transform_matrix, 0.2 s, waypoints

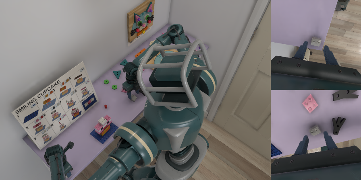R 362 -125 50, -8 1 -100, -9 -100 -1, 48. L 304 431 50, -1 0 -100, -100 2 1, 50. Base. Camera -244 543 1322, 39 -44 -81, -74 -67 0
right matrix: 0.992 -0.092 -0.085 0.362 -0.091 -0.996 0.014 -0.125 -0.086 -0.006 -0.996 0.050; gripper: 0.048
left matrix: -0.022 -1.000 -0.005 0.304 -1.000 0.022 0.003 0.431 -0.003 0.006 -1.000 0.050; gripper: 0.050
base: 0.000 0.000 0.000

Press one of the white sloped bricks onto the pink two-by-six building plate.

right matrix: 0.990 0.144 -0.012 0.362 0.144 -0.990 -0.001 -0.123 -0.012 0.000 -1.000 0.050
left matrix: -0.022 -1.000 -0.005 0.304 -1.000 0.022 0.003 0.431 -0.003 0.005 -1.000 0.050
